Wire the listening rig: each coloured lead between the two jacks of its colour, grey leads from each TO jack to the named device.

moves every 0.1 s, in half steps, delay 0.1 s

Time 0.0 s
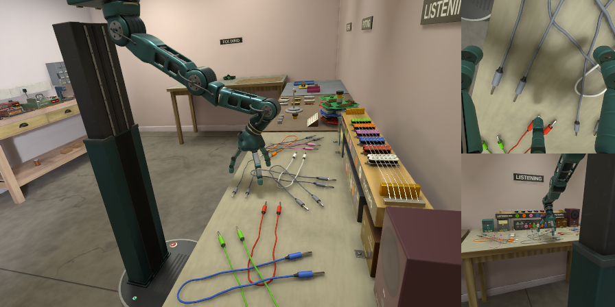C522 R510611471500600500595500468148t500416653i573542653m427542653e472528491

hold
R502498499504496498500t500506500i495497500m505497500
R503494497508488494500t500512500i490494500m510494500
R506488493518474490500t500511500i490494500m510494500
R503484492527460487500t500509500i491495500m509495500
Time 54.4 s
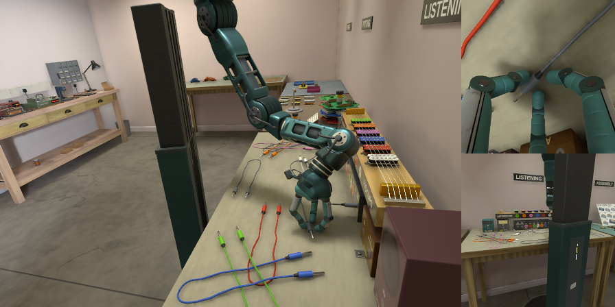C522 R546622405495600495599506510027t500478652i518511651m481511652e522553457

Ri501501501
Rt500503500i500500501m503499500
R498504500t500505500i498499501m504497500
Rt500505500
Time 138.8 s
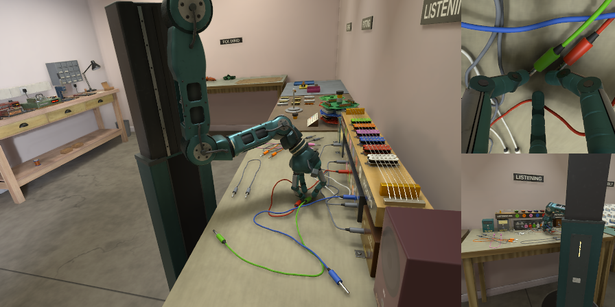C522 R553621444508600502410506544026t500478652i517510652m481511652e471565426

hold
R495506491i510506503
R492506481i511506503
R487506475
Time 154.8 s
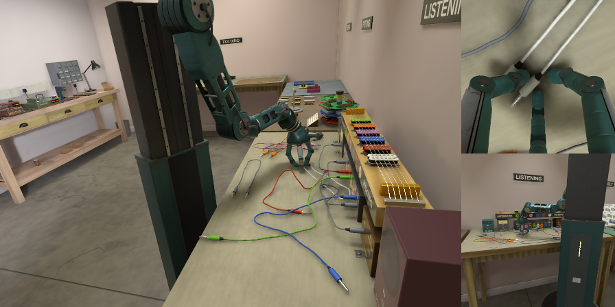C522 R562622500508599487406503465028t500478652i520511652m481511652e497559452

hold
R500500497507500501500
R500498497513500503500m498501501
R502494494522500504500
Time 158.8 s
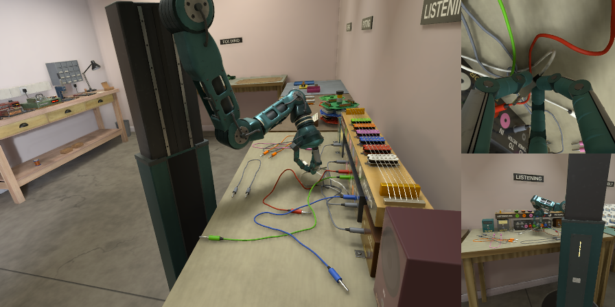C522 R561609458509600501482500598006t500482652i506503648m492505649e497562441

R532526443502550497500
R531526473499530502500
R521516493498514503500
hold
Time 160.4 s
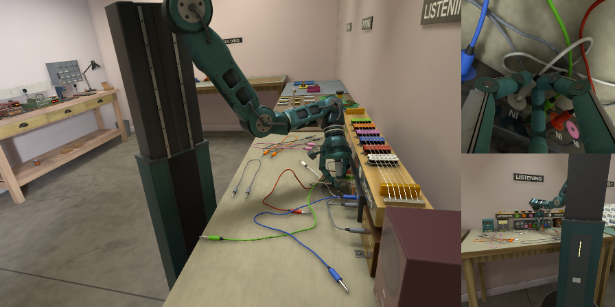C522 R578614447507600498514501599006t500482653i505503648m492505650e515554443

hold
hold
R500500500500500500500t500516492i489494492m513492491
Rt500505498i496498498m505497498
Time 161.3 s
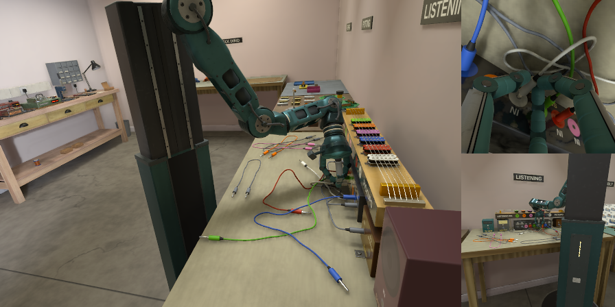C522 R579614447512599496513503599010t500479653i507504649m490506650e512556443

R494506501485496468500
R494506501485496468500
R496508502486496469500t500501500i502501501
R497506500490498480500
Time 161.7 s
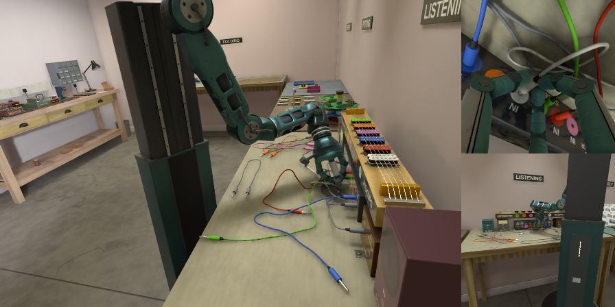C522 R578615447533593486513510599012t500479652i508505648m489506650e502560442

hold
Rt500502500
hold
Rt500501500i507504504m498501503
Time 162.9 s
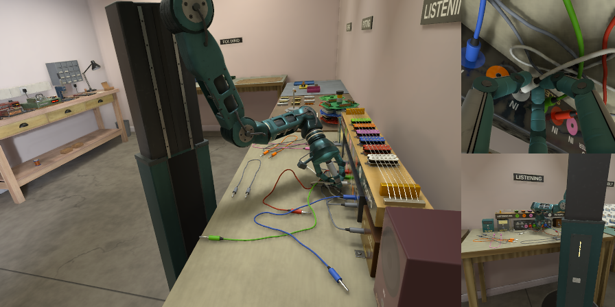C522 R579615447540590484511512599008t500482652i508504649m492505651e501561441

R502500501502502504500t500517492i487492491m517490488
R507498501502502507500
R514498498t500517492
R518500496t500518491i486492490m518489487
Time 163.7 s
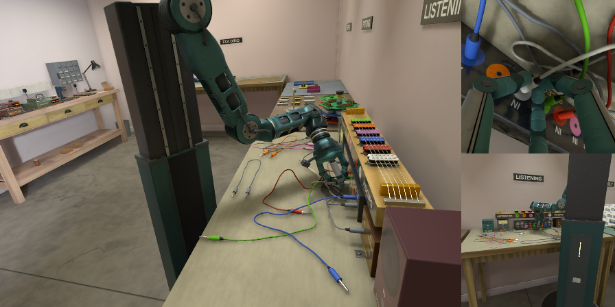C522 R582615447535592485512512599007t500481652i508504649m493504650e505559443

hold
hold
R515500497
R519500495
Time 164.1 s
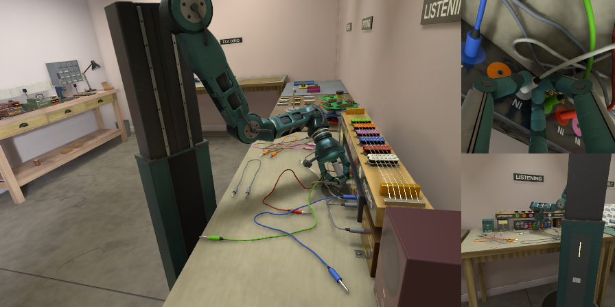C522 R582615447535592485512512599007t500481652i507504649m493504650e506559443

hold
hold
Rt500523488i480488485
R515500497t500517491i487492490m516491488
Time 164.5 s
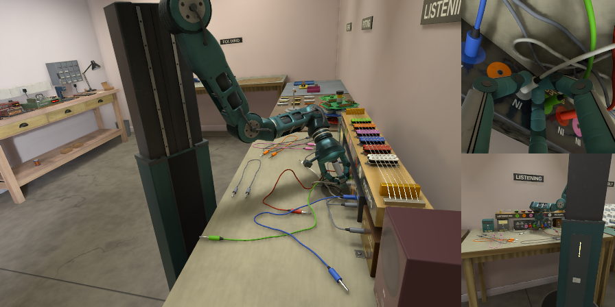C522 R582615447535592485512512599007t500481652i508504649m493504650e506559443

R508500499501500498500t500506497i500500499m500500498
R500498500500500500500t500498500i510506503m489506502
R495494503t500497501i512507504m487507503
R489486504t500497501i513507504m487507503
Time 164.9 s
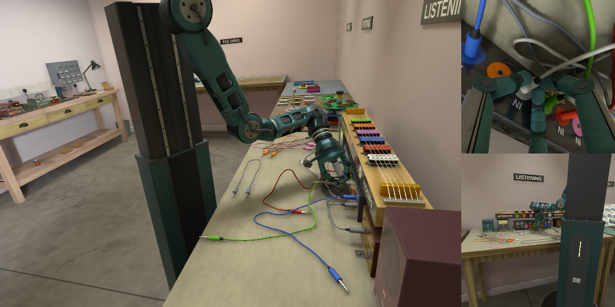C522 R582615446535592485512512599016t500480652i512507650m488507651e505559443

R473464509501504498500i506504502
R457446512505508497500t500499500i501501501
R449446506520518488500i499499500m499500500
R452458493538530477500m502499500
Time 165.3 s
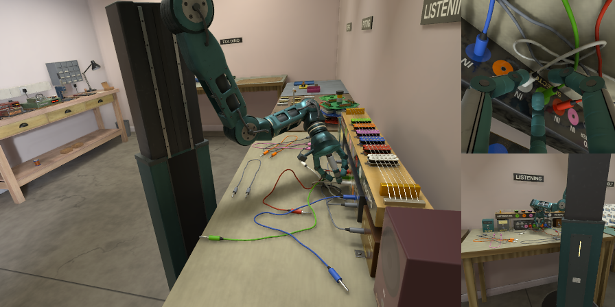C522 R576607449536592486516509598031t500477653i520512653m478513653e499561441

R462476483549542470500
R474490482552548469500
R481498485553554475500
R484500485552558479500
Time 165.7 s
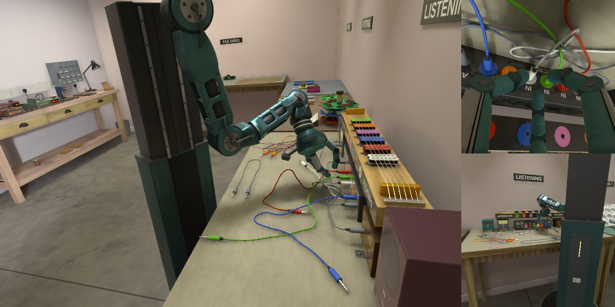C522 R569603446553585503542470586029t500477653i520511653m480512653e487565432

R485500486550560485500
R487500487547562489500
R490502487546564493500
R488502486545566497500
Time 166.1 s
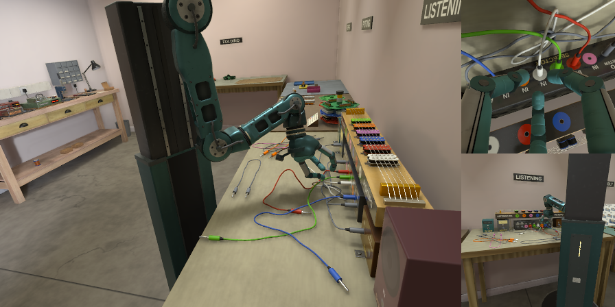C522 R566602444564577505567441545029t500477653i520511653m480511653e480565429

R490502487544568502500
R489502489543568503500
R491500488542568508500
R490500487541568512500
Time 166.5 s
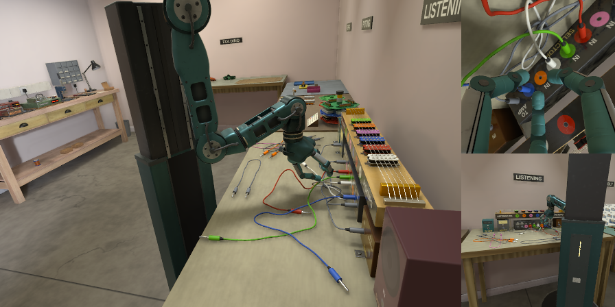C522 R564603441564577498576436490029t500477653i520511653m480511653e478565428

R491500485539568515500
R491502485538568520500
R491500485538566522500
R491500485536566526500
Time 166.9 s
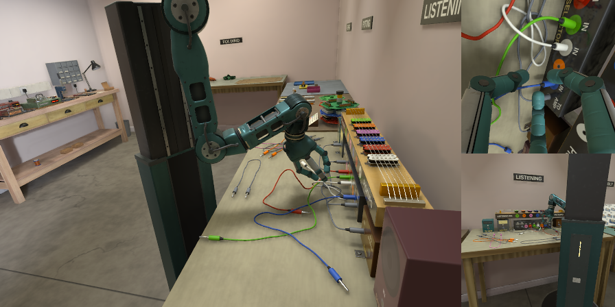C522 R562603438552585492565455439029t500477653i520511653m480511653e481565428

R491500485535566530500
R491500483533564533500
R489500481530562536500
R489502481526558538500
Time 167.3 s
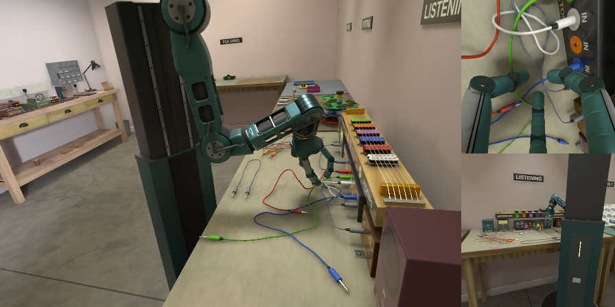C522 R559603435529596495535485408029t500477653i520511653m480511653e487565427

R492500484519544530500
R494500488513530523500
R497500495506516512500
hold
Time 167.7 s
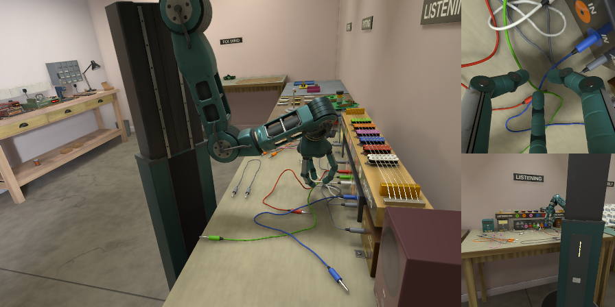C522 R557604432508600503508502400029t500477653i520511653m480511653e491564425

hold
hold
B499500506
B498500516
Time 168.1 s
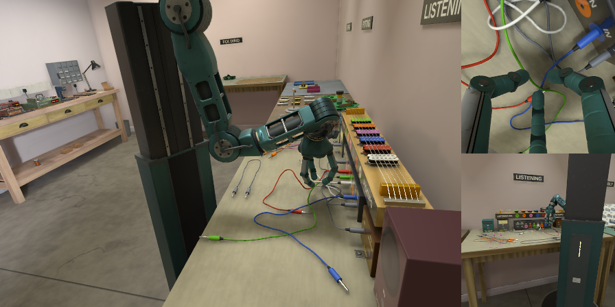C522 R557604432508600502507502400029t500477653i520511653m480511653e491564425

B498500530
R499500502 B497500542
R500500503 B496500553
R500500503 B494500562
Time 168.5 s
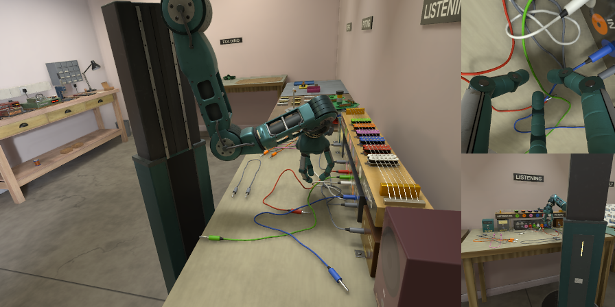C522 R557604443508600503518502402029t500477653i520511653m480511653e492564429

B494500571
R499500501 B493500577
B493500582
B493500585
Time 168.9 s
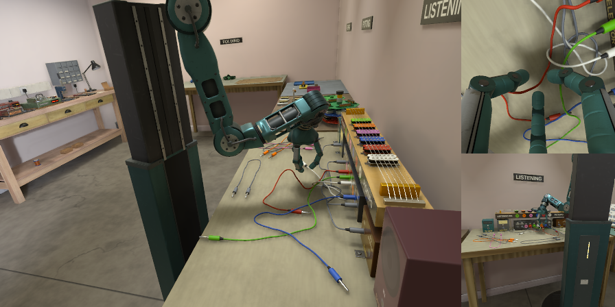C522 R553604465507600505538502407029t500477653i520511653m480511653e493564437

B493500587
B492500585
B492500582
B493500577
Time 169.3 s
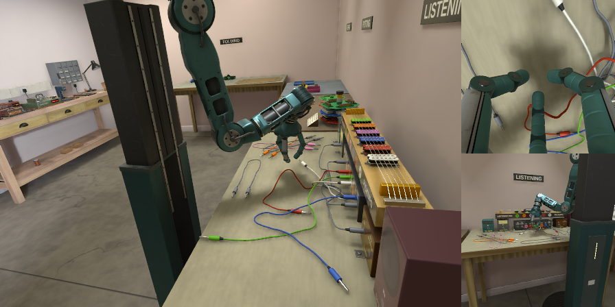C522 R543604487506600506558502419029t500477653i520511653m480511653e491564446

B494500571
B494500562
B495500552
B496500541
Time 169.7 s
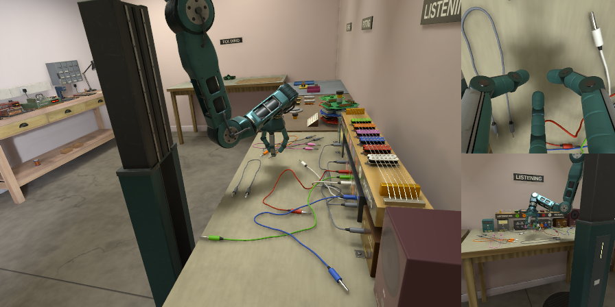C522 R533604502505600507572502431029t500477653i520511653m480511653e489564452

B497500528
R502500498 B498500514
hold
hold
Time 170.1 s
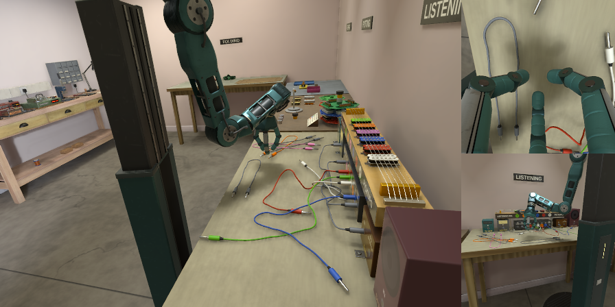C522 R529604506504600507576502435029t500477653i520511653m480511653e488564454

hold
R510500517498498502500 B500500500
R523498537497494504500
R540496566495490507500
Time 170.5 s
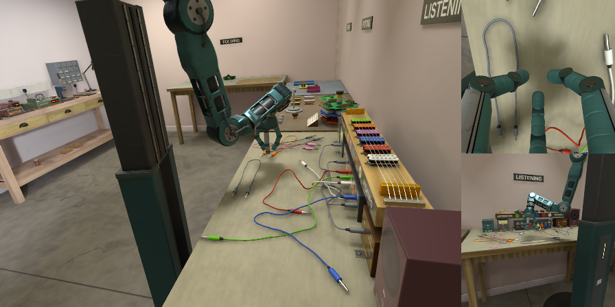C522 R531603509503600506577502436029t500477653i520511653m480511653e491563457

R553498584493488509500
R560496595493486511500
R558496592493486511500
R545496571495488509500
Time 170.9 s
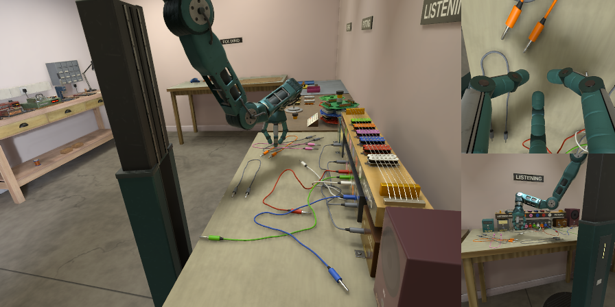C522 R542603527495600501582505443029t500477653i520511653m480511653e509553474

R528498545
R513500521500496502500
hold
hold
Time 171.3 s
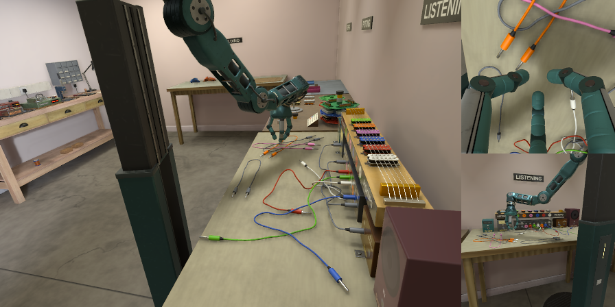C522 R546603533492600499584506447029t500477653i520511653m480511653e516546481

hold
R495522507
R490546513
R482574520500498500500
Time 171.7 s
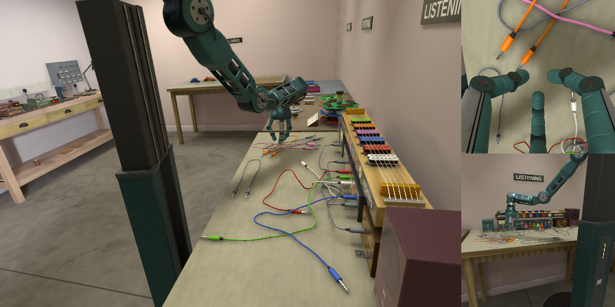C522 R545606534492600500584506446029t500477653i520511653m480511653e515546481

R481588525
R486576518
R495548509
R498522500
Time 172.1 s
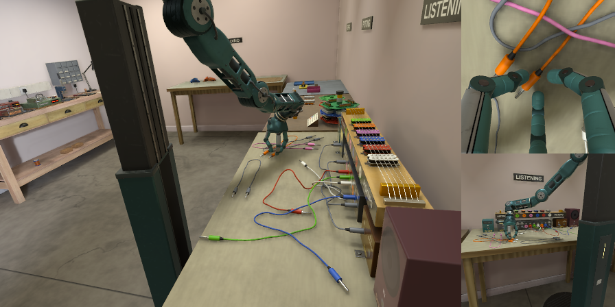C522 R542622538492600499585506447029t500477653i520511653m480511653e517542486

hold
hold
R498502498t500503500i499499501m503498500
R498500498t500506500i496498501m505497500
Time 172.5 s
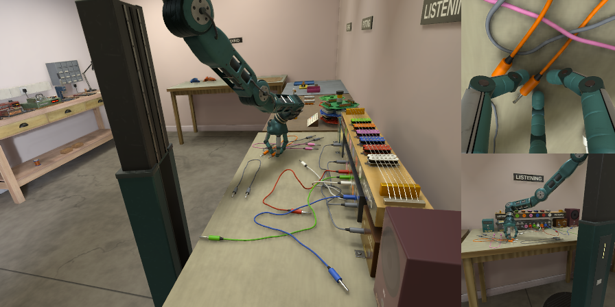C522 R542622538493600500585506447027t500478653i519511652m481511653e517542486

R498504498
R498508496t500506500i495497500m505497500
Rt500506500i495497500m505497500
R496508497t500501499m503498499
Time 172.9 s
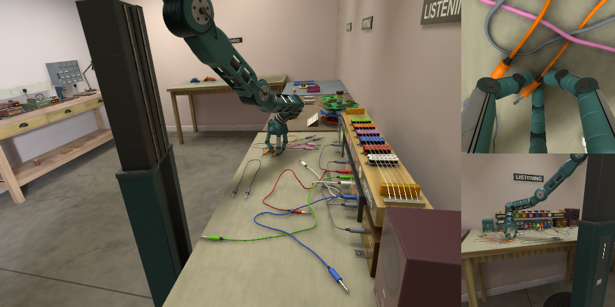C522 R543622539493600500585506447017t500484654i514508653m485508653e517542486

R496510497t500500499i497499500m501500499
R496512497t500510495i490494495m511494494
Rt500518492i482490489m520489488
Rt500523488i477486484m525485483
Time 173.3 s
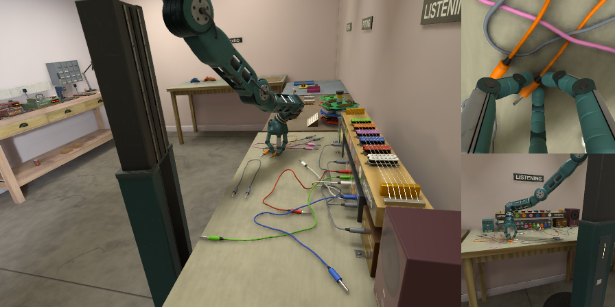C522 R543622539493600500585506447011t500484653i510506651m488507652e518541487

hold
Rm522487485
Ri483490488
R494504497
R494494497
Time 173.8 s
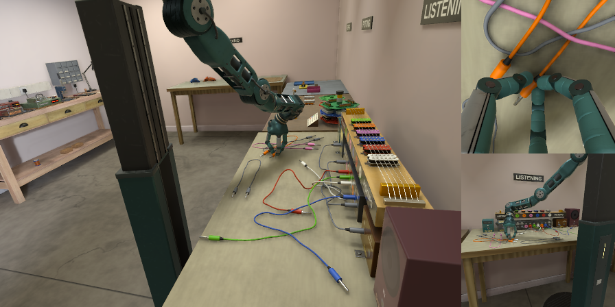C522 R543622539493600500585506447007t500483653i506504649m491505651e518541487

R495478493500496500500
R502448480502486500500
R507426459501478496500
R510442432506474485500
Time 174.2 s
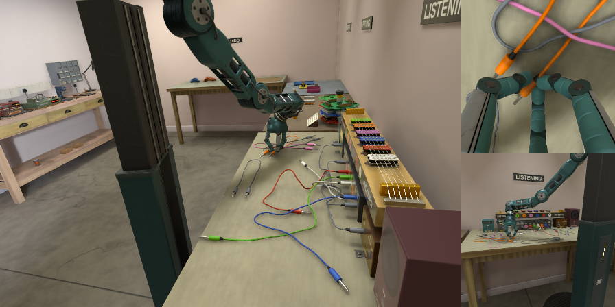C522 R543616536493600501588506453006t500483653i506503649m492505650e514546482

R509472410513476472500
R508494400517476460500
R508498402518476449500
R506498405513466444500
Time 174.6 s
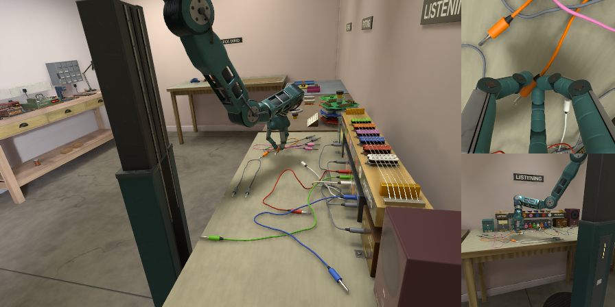C522 R545610519515598511594489468006t500483653i506503649m492505650e499560464

R507498410505454441500
R510498414493444446500
R512500418484440452500
R513500422475438461500
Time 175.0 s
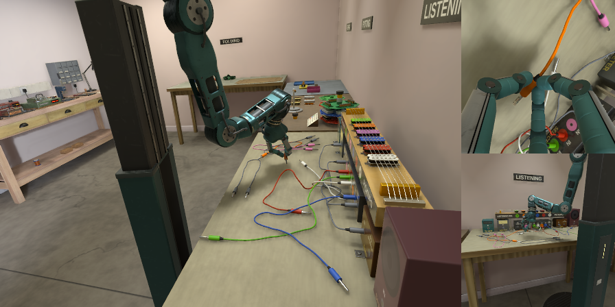C522 R548609501545586524589454500006t500483653i506503649m492505650e482565450

R511498424470436467500
R511498424467438476500
R511498424464438482500
R513498426460440489500
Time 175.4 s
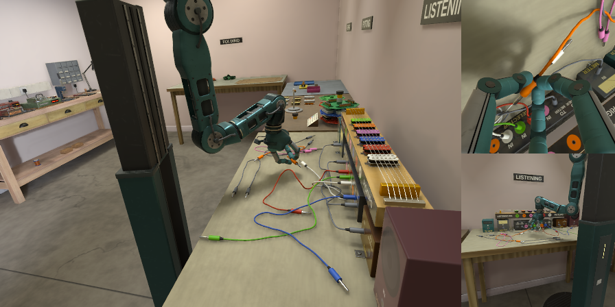C522 R550609485551581529567442546006t500483653i506503649m492505650e475565446

R515498424457440495500
R516496419454444504500
R518496415453446512500
R517496411452450522500
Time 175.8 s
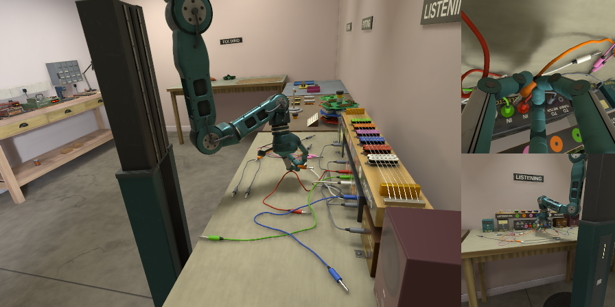C522 R553608468541588523538461584006t500483653i506503649m492505650e477565446

R520498405453456530500
R532506399460468537500
R544516402468478538500
R548524430481486527500
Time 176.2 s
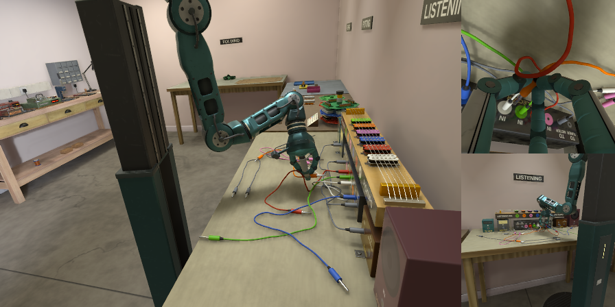C522 R557609447516599504517494598006t500483653i506503649m492505650e491564449

R542528463491492511500
R525520489496496502500
hold
hold
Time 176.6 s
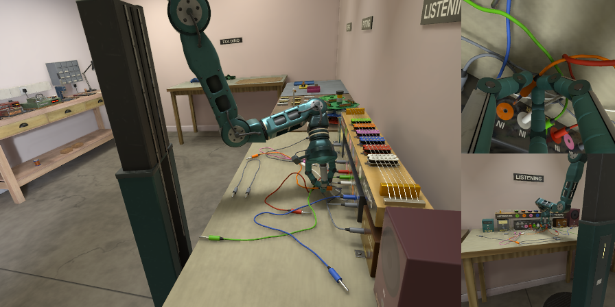C522 R564614440507600498512501599006t500483653i506503649m492505650e497562449

hold
hold
hold
hold
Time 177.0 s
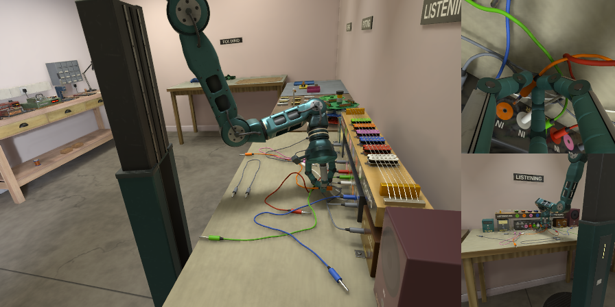C522 R564614440507600498512501599006t500483653i506503649m492505650e497562449

R502500502
hold
hold
hold
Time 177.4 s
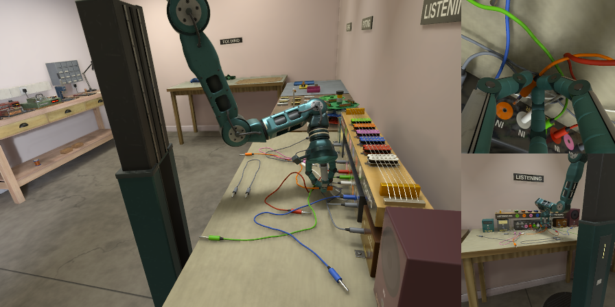C522 R564614440507600498512501599006t500483653i506503649m492505650e498562449

R521502491502504502500
R538504485502506504500
R545502486
R539502489500502502500
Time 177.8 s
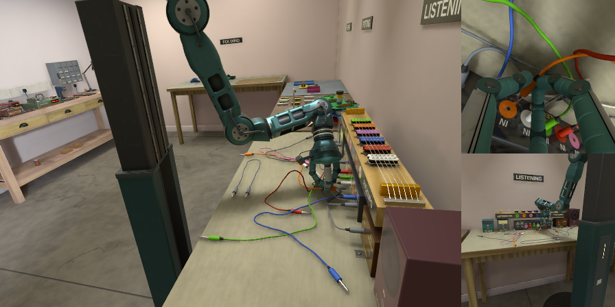C522 R569614439506600499515500599006t500483653i506503649m492505650e504560449

R531500492500502498500
R525498493499500494500
R514498496
R510496497
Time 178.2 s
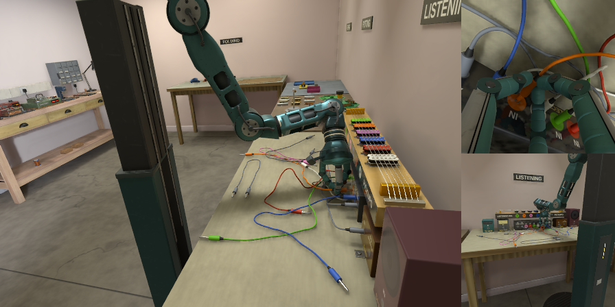C522 R575614437507600499515500599006t500483653i506503649m492505650e508559449

hold
hold
hold
hold
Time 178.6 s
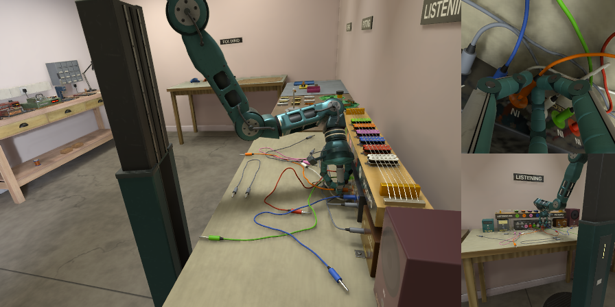C522 R576614437507600499515500599006t500483653i506503649m492505650e508558449

R500500500t500520491i487492491m516491489
R498500500500500500500t500508497i495497497m506496496
Rt500499500i501500500m499500500
R498500500500500496500i501501500
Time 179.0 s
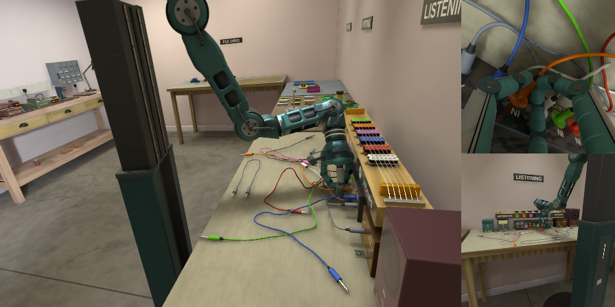C522 R575614437507600499515500599007t500482654i506503649m491505651e508559449

R496502500495498489500t500499499i502501500m498501500
R496502500490498481500t500499499i502501500m498501500
R496504502487496473500t500497499i504502500m496502500
R496506502484496468500i504503501
